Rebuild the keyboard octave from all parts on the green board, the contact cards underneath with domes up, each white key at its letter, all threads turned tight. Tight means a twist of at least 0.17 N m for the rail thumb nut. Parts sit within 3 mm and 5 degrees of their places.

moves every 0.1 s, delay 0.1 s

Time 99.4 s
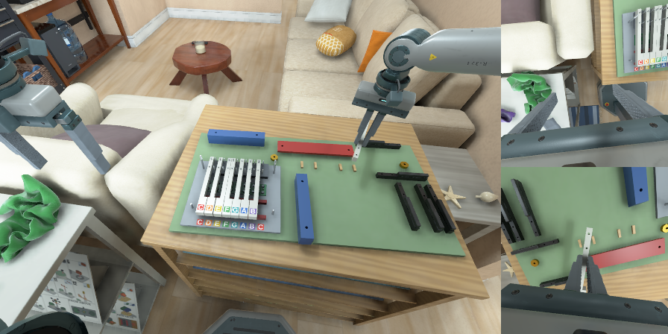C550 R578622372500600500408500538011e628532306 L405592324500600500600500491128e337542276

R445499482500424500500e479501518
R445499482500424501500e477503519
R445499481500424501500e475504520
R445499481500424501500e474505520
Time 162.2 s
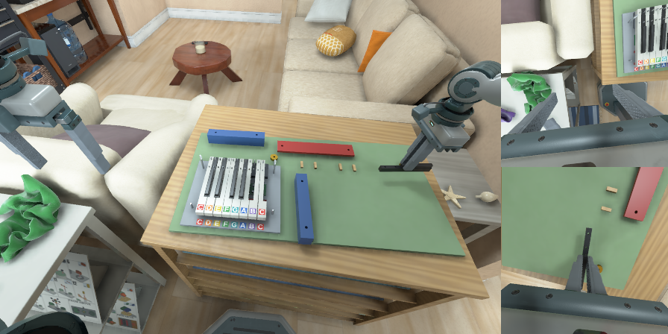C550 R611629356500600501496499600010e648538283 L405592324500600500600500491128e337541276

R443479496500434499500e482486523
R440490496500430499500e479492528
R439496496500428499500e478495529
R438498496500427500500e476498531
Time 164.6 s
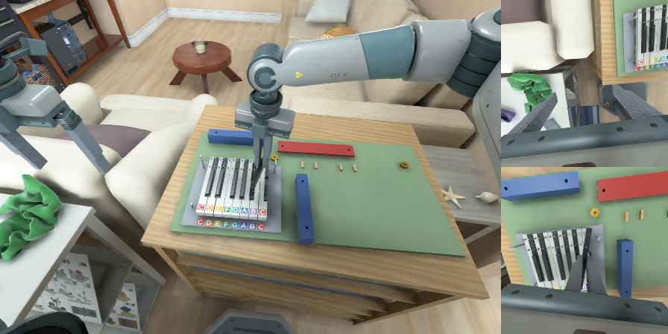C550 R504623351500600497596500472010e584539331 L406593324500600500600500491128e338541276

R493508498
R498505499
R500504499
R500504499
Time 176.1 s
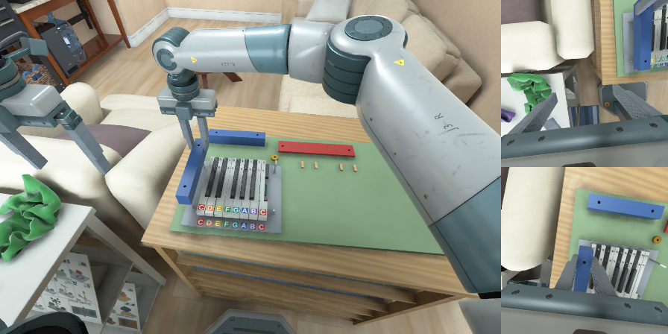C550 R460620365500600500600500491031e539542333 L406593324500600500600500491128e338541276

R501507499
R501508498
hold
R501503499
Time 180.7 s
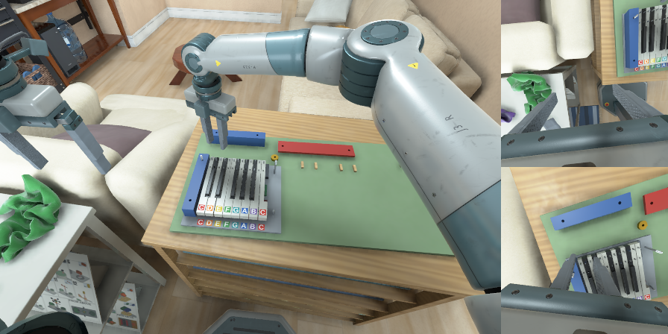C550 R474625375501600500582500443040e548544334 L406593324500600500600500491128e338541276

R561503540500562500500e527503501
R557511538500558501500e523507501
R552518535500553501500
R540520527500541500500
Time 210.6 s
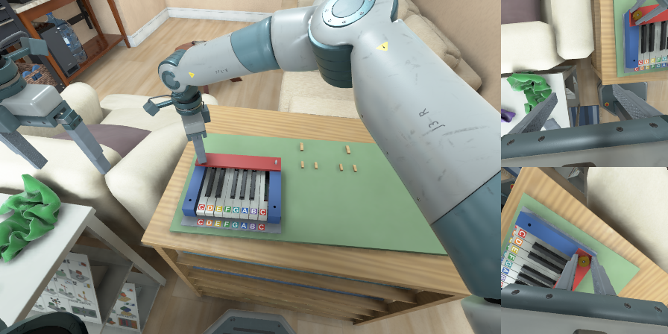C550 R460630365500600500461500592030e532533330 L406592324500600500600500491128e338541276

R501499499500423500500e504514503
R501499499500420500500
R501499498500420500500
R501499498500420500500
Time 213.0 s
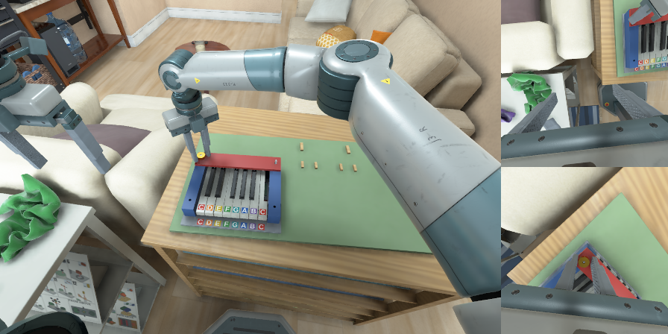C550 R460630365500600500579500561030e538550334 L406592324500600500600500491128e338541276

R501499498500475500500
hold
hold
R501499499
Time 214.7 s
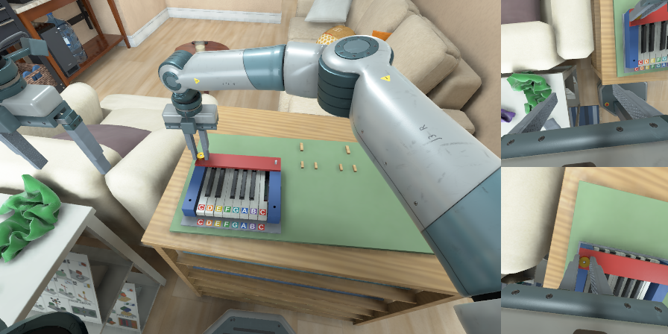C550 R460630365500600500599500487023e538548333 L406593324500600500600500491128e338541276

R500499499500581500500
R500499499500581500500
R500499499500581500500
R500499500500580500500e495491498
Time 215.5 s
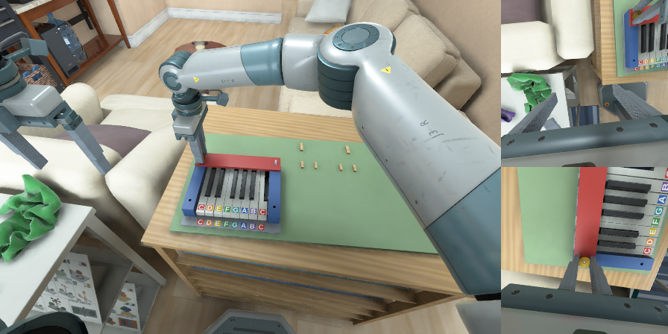C550 R460631365500600500476500403023e537544333 L406593324500600500600500491128e338541276

R500499501501581500500
R500499501501581500500
R500499501501580500500
R500499501501580500500
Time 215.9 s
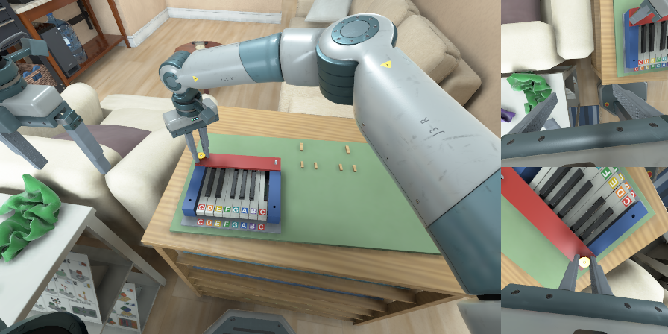C550 R460631365500600500411500454023e536541333 L406593324500600500600500491128e338541276

R500499501501580500500
R501499501501581499500
R501499501500582499500e489487495
R501499501500582499500
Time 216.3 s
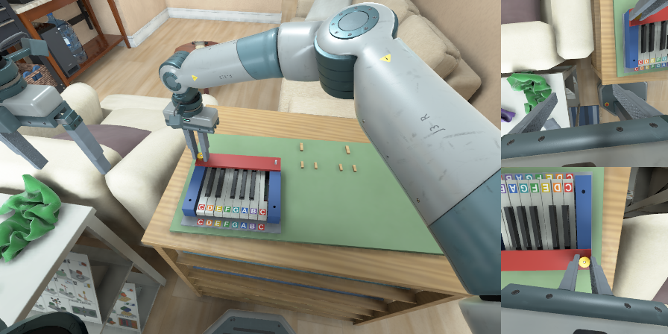C550 R460631365500600500406500535023e535538332 L406593324500600500600500491128e338541276

R501499501500576499500
R501499501501565499500
R501499501501545499500
hold
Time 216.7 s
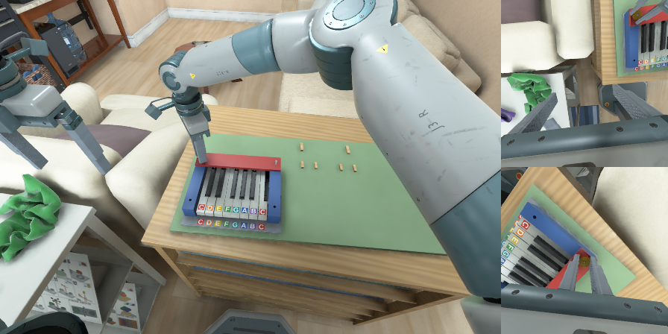C550 R460631365500600500461500592023e532534331 L406593324500600500600500491128e338541276

hold
R501499500500504500500
hold
hold
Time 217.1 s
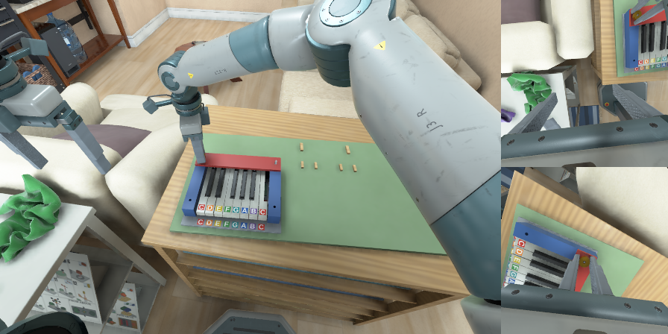C550 R460631365501600500482500598023e531532330 L406593324500600500600500491128e338541276

R501499500500498500510
R501499500500493500507
R501499499500479500500
R501499499500463500500
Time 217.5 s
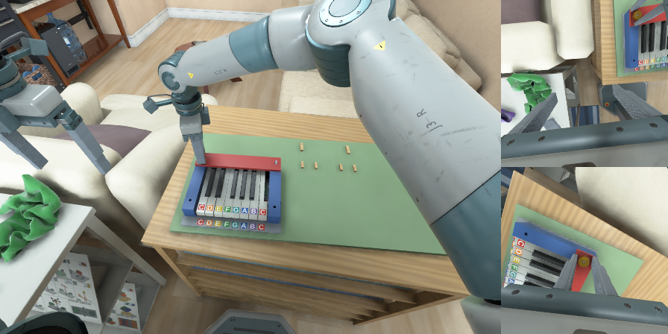C550 R460631365501600500481500598032e531533330 L406593324500600500600500491128e338541276

R501499499500445501500
R502499499500431501500
R502499499500423501500
R501499499500420500500
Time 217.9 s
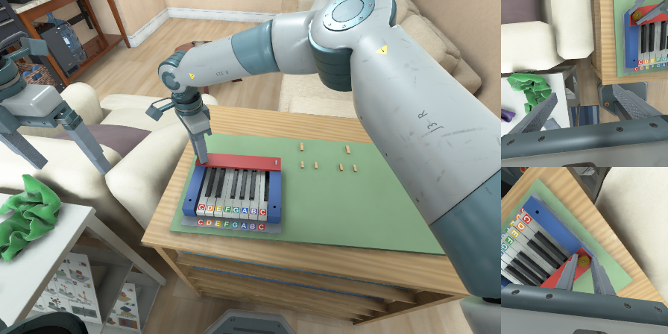C550 R460631366500600500438500579030e533535331 L406593324500600500600500491128e338541276

R500499499500420500500
R501499499500420500500
R501499499500420500500
R501499499500420501500
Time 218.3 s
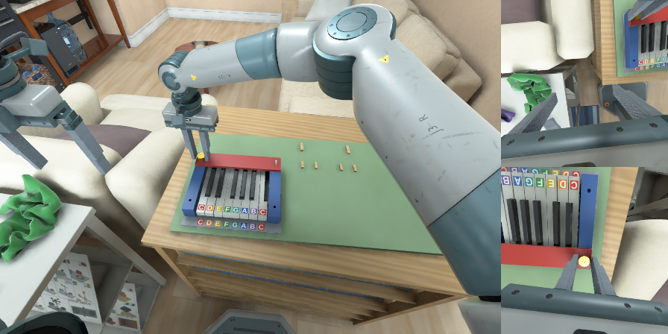C550 R460631365501600500400501507030e535540332 L406593324500600500600500491128e338541276

R501499499500419500500
R501499499500419501500
R501499498500419500500
R501499498500420500500
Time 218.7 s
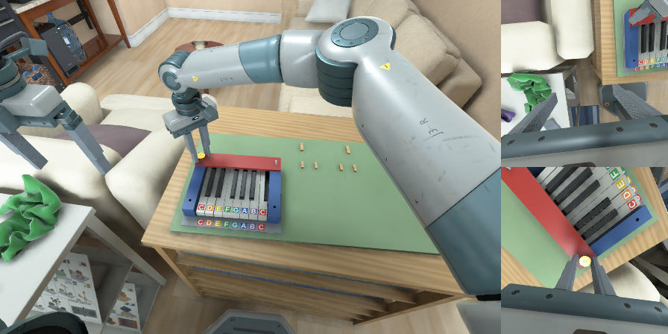C550 R460631366500600500429500430030e536543333 L406593324500600500600500491128e338541276

R501499499500420500500e499506500
R501499499500420500500
R501499499500420500500
R501499499500420500500
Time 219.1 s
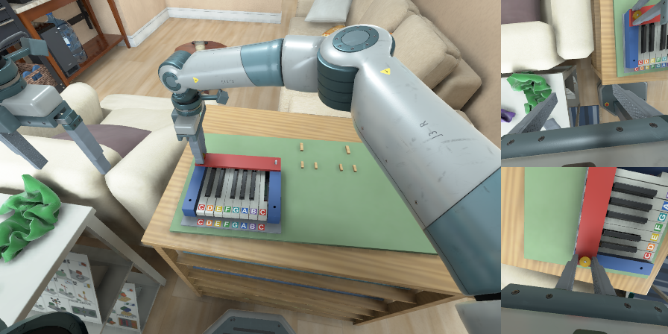C550 R460631366500600500505500400030e537545333 L406593324500600500600500491128e338541276

R501499499500419500500
R501499499500419500500
R501499499500419500500
R501499499500420500500
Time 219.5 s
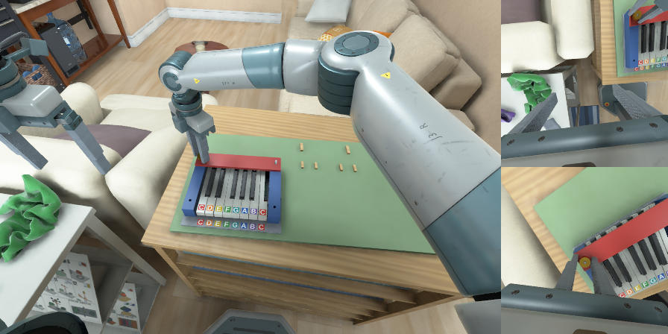C550 R460631366500600500578500437030e538547333 L406593324500600500600500491128e338541276

R501499499500420500500
R501499499500420500500
R501499499500421500500
R501499499500427500500
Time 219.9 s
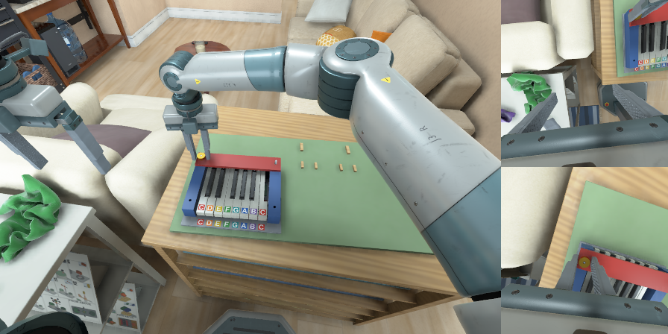C550 R460631366500600500599500516030e538550334 L406593324500600500600500491128e338541276

R501499499500436499500
R501499498500456499500
R500499498500474500500
R500499498500489500500
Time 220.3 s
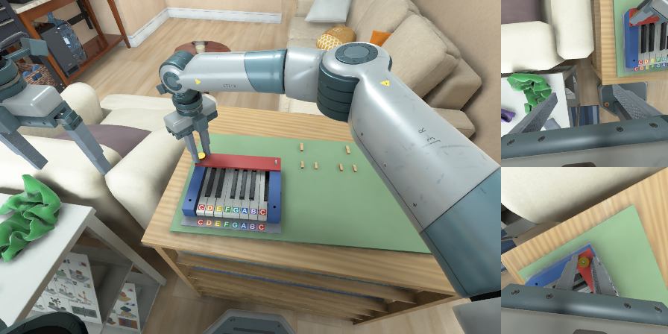C550 R460631366500600500565500576030e538551334 L406593324500600500600500491128e338541276

hold
R501499499
hold
R501499499500501500470
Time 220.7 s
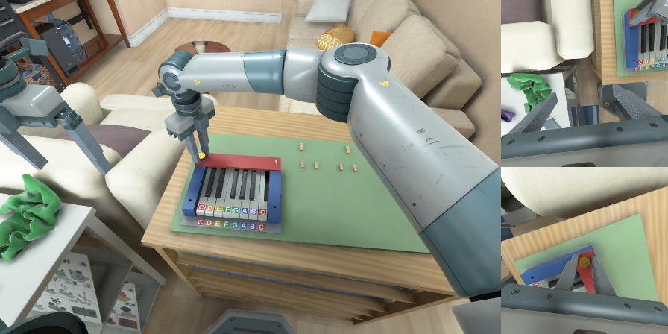C550 R460631365500600500557500582030e538551334 L406593324500600500600500491128e338541276

R501499499500503500500
R502499500501507500500
R502499499501520500500
R502499499501536500500
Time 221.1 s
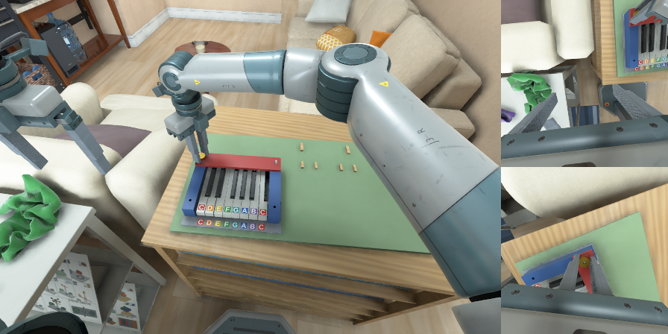C550 R460631365500600500560500580023e538551334 L406593324500600500600500491128e338541276

R501499499500554500500
R501499499500567500500
R501499499500574500500e495494499
R501499499500578500500
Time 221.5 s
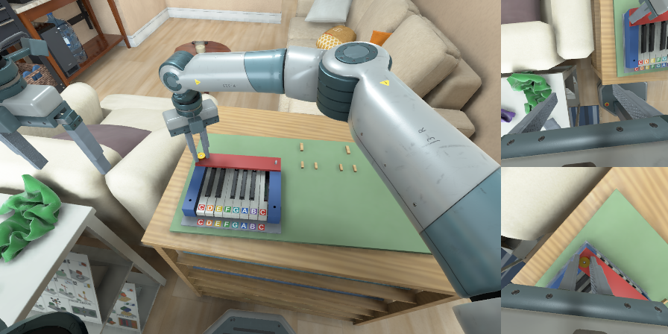C550 R460631365500600500593500537023e538551334 L406593324500600500600500491128e338541276

R501499499500579500500
R501499499500580500500
R500499499500580500500
R500499499500581500500
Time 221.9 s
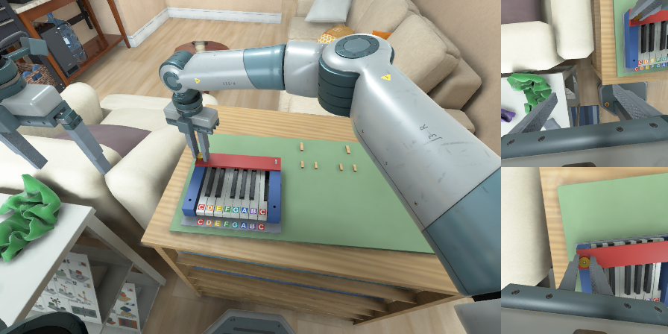C550 R460631365500600500590500457023e538548334 L406592324500600500600500491128e338541276

R500499499500581500500
R500499499500581500500
R500499500500580500500
R500499500500580500500
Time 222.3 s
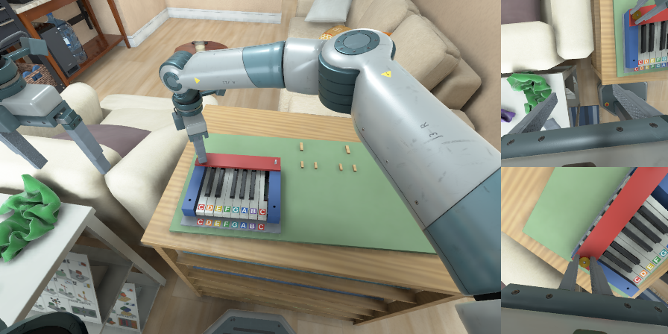C550 R460631365500600500527500404023e538546333 L406592324500600500600500491128e338541276

R499499500500581500500
R499499500500581500500e491491498
R499499501501581500500
R499499501501580500500
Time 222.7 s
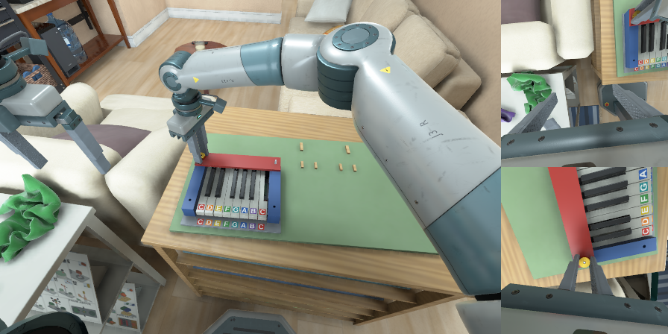C550 R460631365500600499446500416023e537544333 L406592324500600500600500491128e338541276

R500499501501580500500
R500499501501581500500
R500499502501581500500
R500499502501581499500
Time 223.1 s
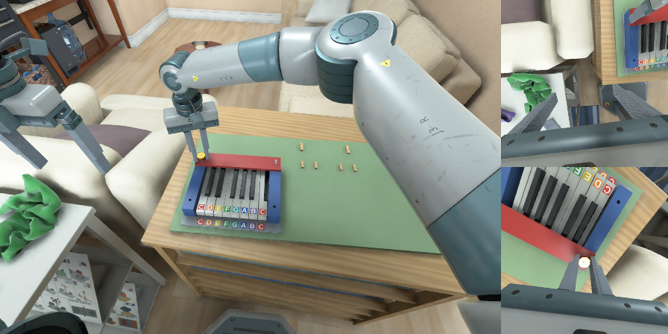C550 R460631365500600499401500484023e536541333 L406592324500600500600500491128e338541276

R501499502501581499500
R501499502501582499500
R501499501501581499500
R501499501501575499500
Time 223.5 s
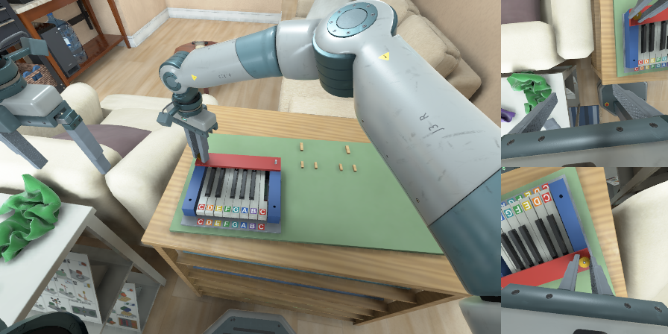C550 R460631365500600499423500563023e534538332 L406592324500600500600500491128e338541276

R501499501501565499500
R502499501501545499500
hold
hold
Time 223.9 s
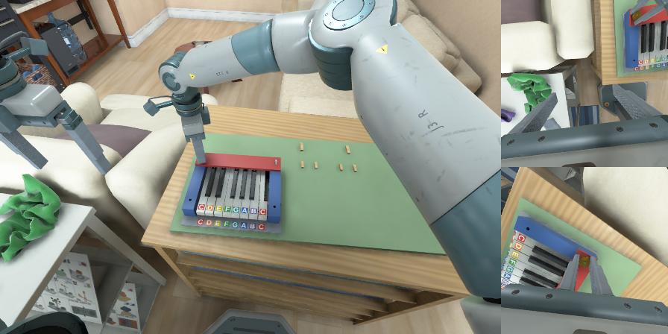C550 R460631365500600500477500597023e533534331 L406593324500600500600500491128e338541276

R502499501500504500500
hold
hold
R502499501500498500510
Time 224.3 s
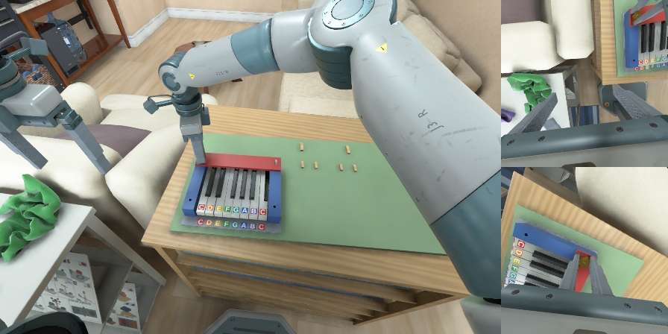C550 R460631365500600500483500598023e532534331 L406592324500600500600500491128e338541276

R502499501500493500507
R501499499500479500500
R501499498500463500500
R501499498500445500500
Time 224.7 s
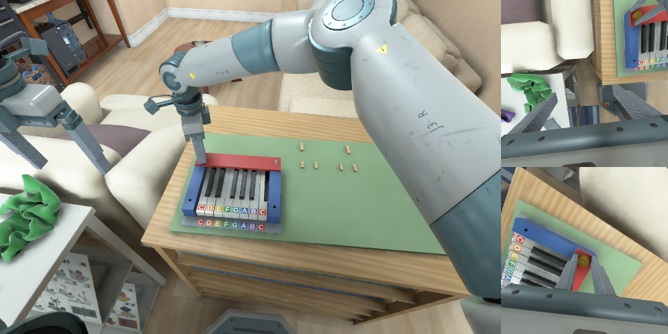C550 R460631366500600500472500596030e532534331 L406593324500600500600500491128e338541276

R501499498500431500500
R501499499500423500500
R500499499500420500500e502513502
R501499499500420500500
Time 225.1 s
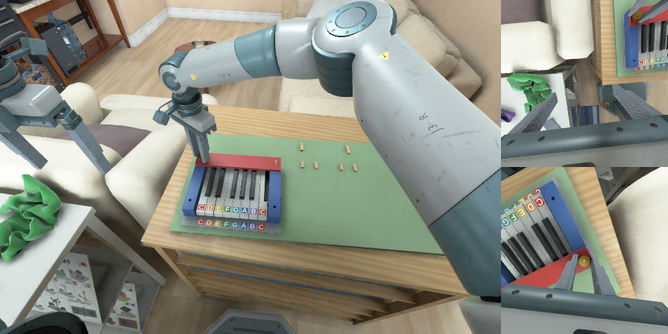C550 R460631365501600500417501556030e534537332 L406592324500600500600500491128e338541276

R501498499500420501500
R501499499500420501500
R501499499500420501500
R501499499500419500500
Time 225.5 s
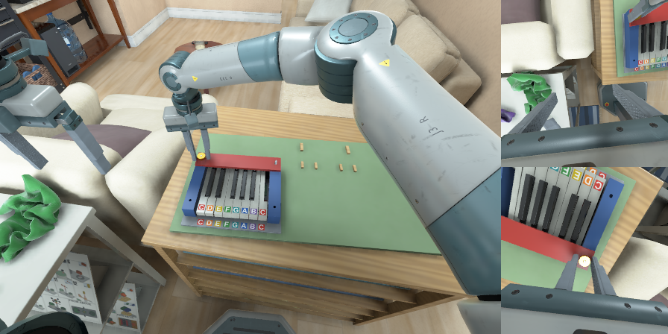C550 R460631366500600500403500476030e536541332 L406593324500600500600500491128e338541276

R501499499500419500500
R500499498500419500500
R501499499500420500500
R501499499500420500500
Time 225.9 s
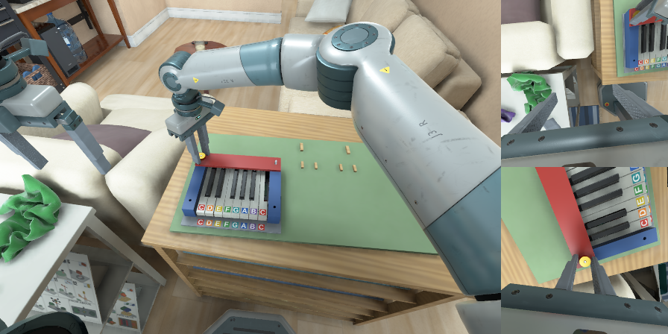C550 R460631366500600500454500411030e537544333 L406593324500600500600500491128e338541276

R501499499500420500500
R501499499500420500500
R501499499500420500500
R501499499500419500500
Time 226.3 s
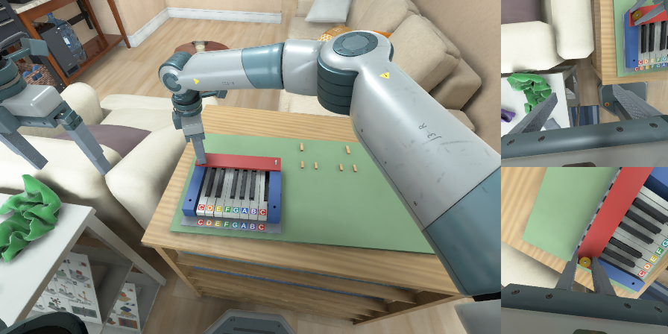C550 R460631366500600500535500406030e537547333 L406593324500600500600500491128e338541276

R501499499500419500500e498505500
R501499499500419500500
R501499499500420500500
R501499498500420500500
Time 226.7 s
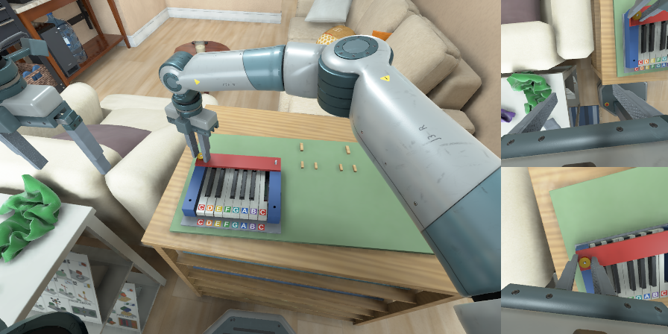C550 R460631366500600500594500465030e538549333 L406593324500600500600500491128e338541276

R501499498500420500500
R501499499500421500500
R501499499500427500500
R501499499500436500500
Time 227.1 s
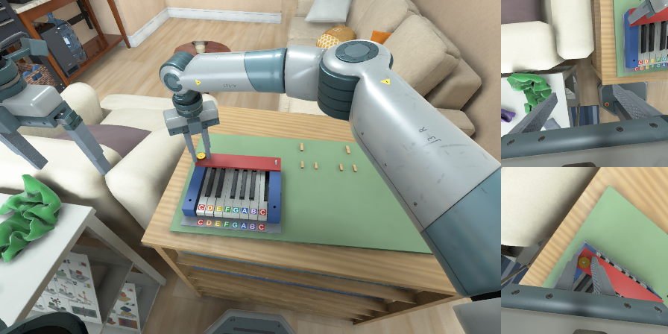C550 R460631366500600500589500546030e539550334 L406593324500600500600500491128e338541276

R501499499500456500500
R501499499500475500500
hold
hold
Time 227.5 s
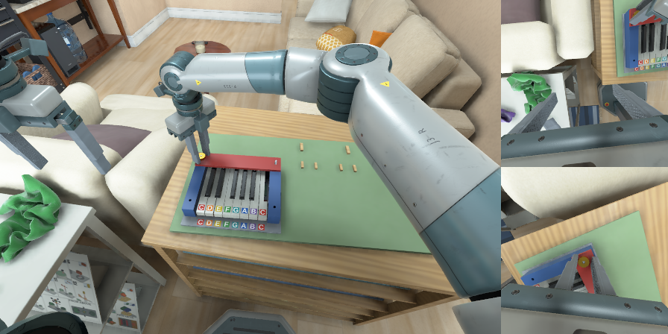C550 R460631366500600500559500581030e539551334 L406593324500600500600500491128e338541276

hold
hold
R501499499500502500470
R501499499500506500500
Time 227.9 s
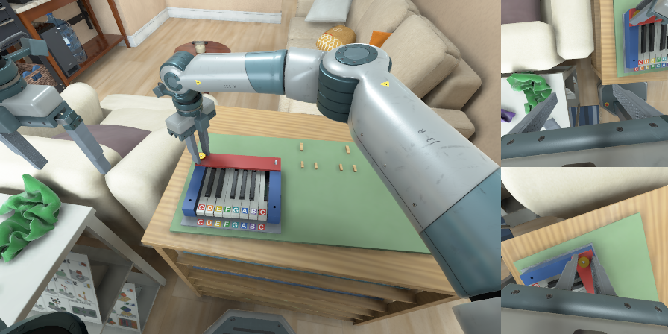C550 R460631366500600500558500582028e539551334 L406593324500600500600500491128e338541276

R501499500500520500500
R501499500501536500500
R501499500500554500500
R501499500500567500500
